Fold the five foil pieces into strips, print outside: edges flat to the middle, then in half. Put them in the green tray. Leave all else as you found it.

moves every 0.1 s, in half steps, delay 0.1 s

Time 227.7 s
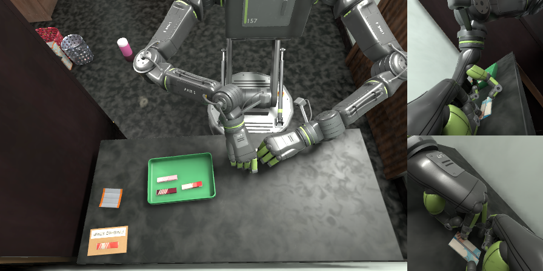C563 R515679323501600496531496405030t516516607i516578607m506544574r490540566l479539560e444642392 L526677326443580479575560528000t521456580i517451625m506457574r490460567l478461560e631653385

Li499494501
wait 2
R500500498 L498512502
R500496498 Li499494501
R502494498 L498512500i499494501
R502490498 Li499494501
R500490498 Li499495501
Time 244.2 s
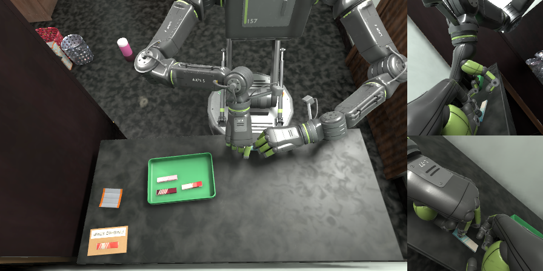C563 R515676336500600508499508400023t516521606i517573607m506544574r490540566l479539559e446640390 L525676333441580491579560512000t521456580i517452624m506457574r490460567l478461560e631657386

hold
hold
R500502510500506500500
R502506516500512500500
R502512514
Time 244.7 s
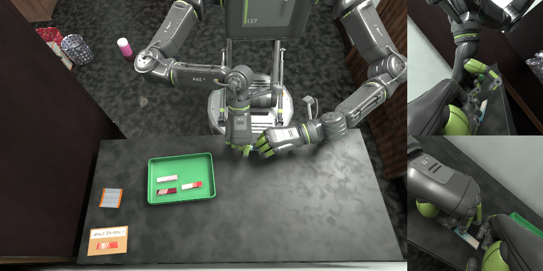C563 R515677338500600508495508400023t516521606i517573607m506544574r490540566l479539559e446640390 L526676333441580491579560512000t521456580i517452625m506457574r490460567l478461560e631657386

R502516506 L500500502
R500512502 L500494502
Re500492498 L500490502
L504490504500506500500
L510494508500512500500i500499500
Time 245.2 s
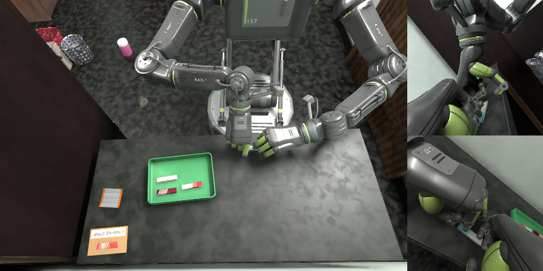C563 R515679338501600507493507401022t516521606i517572607m506544574r490540566l479539559e446641390 L526675334441580491579560512000t521456580i517453624m506457574r490460567l478461560e631656386

Ri499501502 L508504506
R500500502 L502514504500504500500
R500494502 L502518504i500498501
R500488500t500502500i500500501 L504524504
R504488490492500502500i500497499m500500499r500500499l500500499 L506530504i499498501
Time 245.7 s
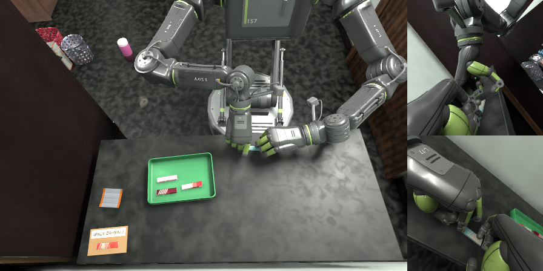C563 R515678339501600508493508401023t516521606i516573608m506544574r490540566l479539559e446640390 L527677334440580494579560508000t521456580i517452625m506457574r490460567l478461560e630658386

R506492480484500502500t500504499i501496498m500500497r500500497l500500498 L504538504i500501500
R504500476488500500500t501504499i501495498l501500497 L502544502e500512508
R498504476t501503500i501496500m500500501r500500502l500500501 L502548502i501504499
R498508482i500497502 L500550502
R498510492t500502501i500498502 L498552502i501511497
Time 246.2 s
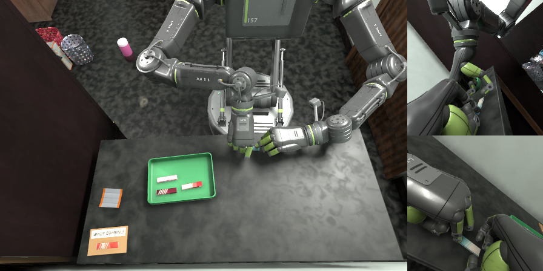C563 R516677334500600500493500400015t517526606i518567607m506543573r491540565l479539558e448640389 L529678335438578493578562507000t521456580i516442627m506457574r490460567l478461560e631659388

R498508496t500503500 Li502514496
Rt499500500i500498499r500500499 Li502517495
Rt500502499i501495498m500500498r500500497l501500498 Li503518495
R498502498t500499500i500498499m500500501r499500500l501500500 Li503519494
Rt500503499i500497499m500500499r500500499l500500499 Li503520494
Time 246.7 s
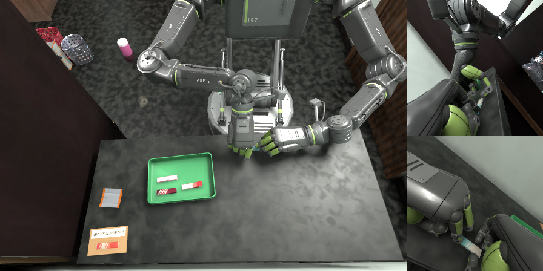C563 R516678333500600500493500400010t517528606i518563607m506543573r490540565l479539558e448641390 L530678335438578493577563507000t521456580i516442627m506457574r490460567l478461560e631660388

Rt500500501i499502501m500500501r500500501l500500501 Li504521493
R498502496r500500501 Li504521493
L496552502i503521492
R498502496i500501500 Li497519493
R496504494 Li495520492
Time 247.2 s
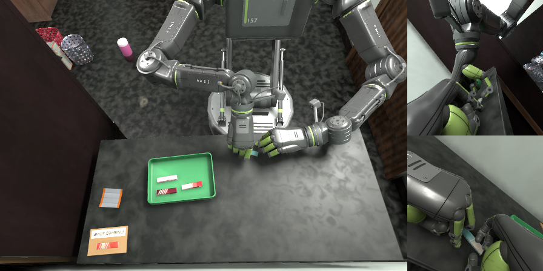C563 R516679333500600500493500400011t517529607i517565608m506543574r490540566l479539559e448641390 L529678335437578494577563507000t521456580i521447626m506457574r490460567l478461560e631660388

Li500520492
Li501521491
R500502494 Li503522490
Li505522490
R500502496500500500500 Li505522491
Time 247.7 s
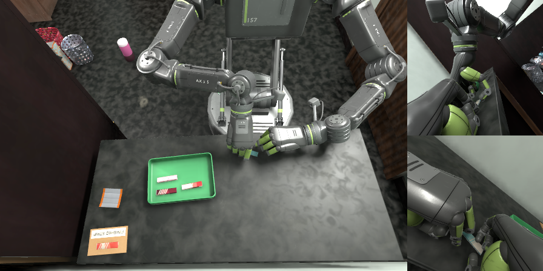C563 R515679333500600500493500400011t517529607i518565608m506543574r490540566l479539559e448641390 L529678336438578494578563507000t521456580i516446626m506457574r490460567l478461560e631660388

hold
Li505523490
Li506525489
Li507526488
L500548494
R500506494 L496536494i507526488
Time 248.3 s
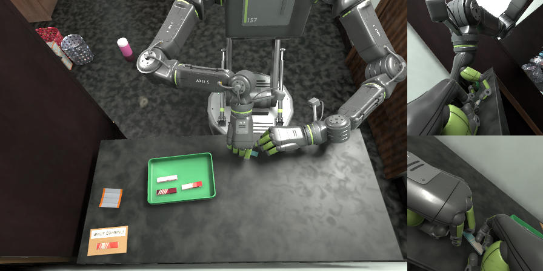C563 R515679333500600500493500400011t517529607i518565608m506543574r490540566l479539559e448641390 L528678336438578494578563507000t521456580i516447626m506457574r490460567l478461560e631660388

R502510494 L490526492i507527487
R502512496 L486514492i508527487
R502512498 L490506494
R502512500t500503500i499500502 L498508496i507520489
Rt500505500i500497502 Li506518489
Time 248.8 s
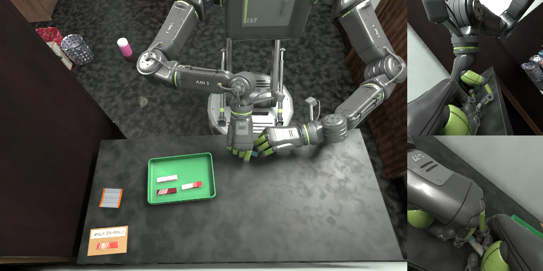C563 R515680332500600499493499400010t517528607i518563606m506543574r490540566l479539559e448642390 L525677335440580494579561507000t521457581i518459622m506457574r490460567l478461560e629658386

hold
Rt500504500i500497502 Li505515491
Ri500497502
Rt500502500i500497502 Li504511493
Rt500497500i500497502 Li504510494
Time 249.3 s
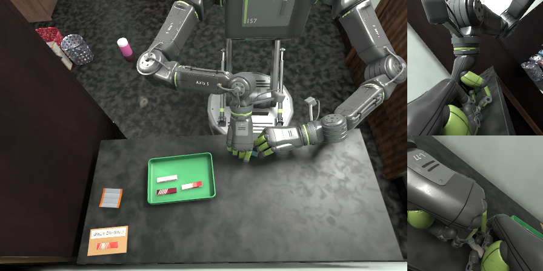C563 R515680331500600499493499400002t517534607i518559606m506543574r490540566l479539559e448642390 L525676334440580494579560508000t521458581i519463620m506457574r490460567l478461560e629658385

R502512506i500497502 Li503509495
Li503508496
Ri500497502 Li502507497
Ri500497502 L502512500i502506497
Li501506497
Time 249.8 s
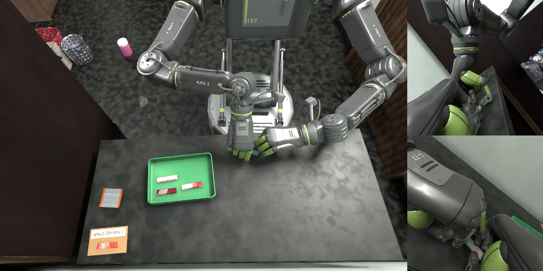C563 R516680331500600498493498400004t517531606i519556606m506543574r490540566l479539559e448642390 L526676335440580494580560508000t521458581i519461621m506457574r490460567l478461560e629658386

Ri500497502 Li501505497
Ri500497501 Li501504498
Ri500497501 Li500503498
Rt501503499i500500501r500500499 Li499501499
Rt501505498i500499500m500500497r500500497l500500498 Li500502499
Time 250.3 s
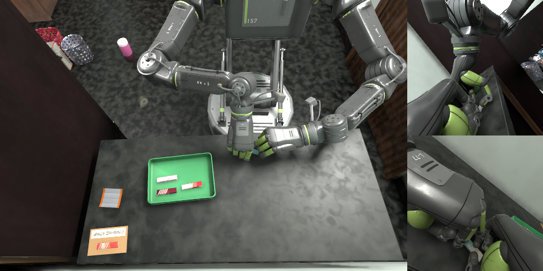C563 R516680331500600499493499400002t517531606i519552606m506543574r490540566l479539559e448642390 L526676334440580494579560508000t521456580i519460621m506457574r490460567l478461560e629658386

Rl501500497 Li499500500
Ri500498500m500500497r500500497 Li499499501
Rm500500497r500500497l501501497 Li498498501
Rt500502499m500500497r500500497 Li498497501
Rm500500497r500500497l500500498 Li498497501
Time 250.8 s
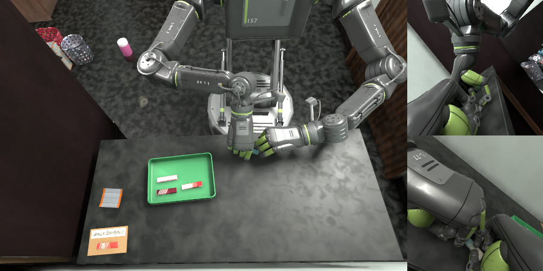C563 R516680332500600499493499400000t518534606i519553606m506544569r490540562l479540555e448642390 L526677335440580494580560508000t521456580i518457623m506457574r490460567l478461560e629658386

Rm500500497r500501498l500501498
Li497495501
L496502500i498497501
Rm500501499r499501499 L496490500
L506482496i497497501
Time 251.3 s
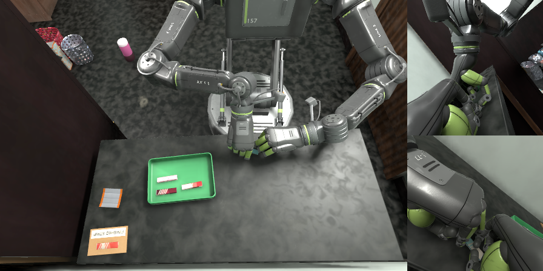C563 R516680332500600499493499400000t518535606i520552605m506544566r490541559l479541553e448642390 L526677334441580494580560508000t521456580i517454624m506457574r490460567l478461560e629658386

L522480490i498497501
L526484488i500499500
L518490490
L510494494
Li500501500
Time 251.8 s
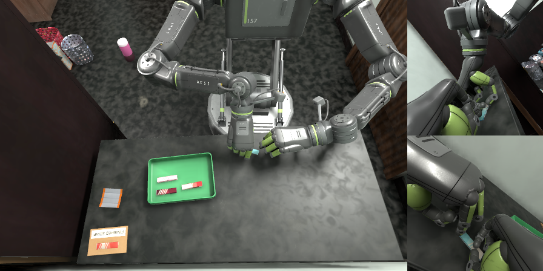C563 R516680332500600499493499400000t518535606i520551605m507545565r490541559l479541553e448642390 L530673332441580494580560508000t521456580i517452624m506457574r490460567l478461560e631656386

Li500500501
Li500501500
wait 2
Li500499500
L498500500
hold
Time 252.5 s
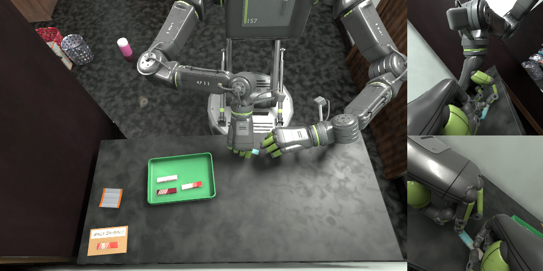C563 R516680332500600499493499400000t518535606i520551605m507545565r490541559l479541553e448642390 L530673332441580494580560508000t521456580i517453624m506457574r490460567l478461560e631656386

L500500500i500498501
Li500498501
hold
L494500500
L478504496e486494490
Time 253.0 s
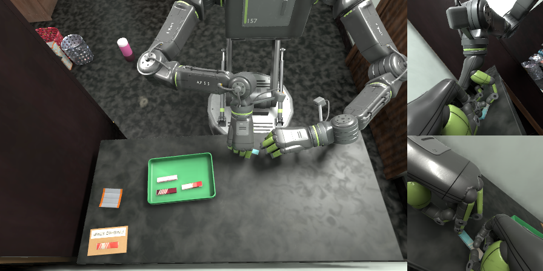C563 R516680332500600499493499400000t518535606i520551605m507545565r490541559l479541553e448642390 L530673332441580494580560508000t521456580i518453624m506457574r490460567l478461560e631656386

L466508496
L476510496
L494514500
L502516500
L504514500
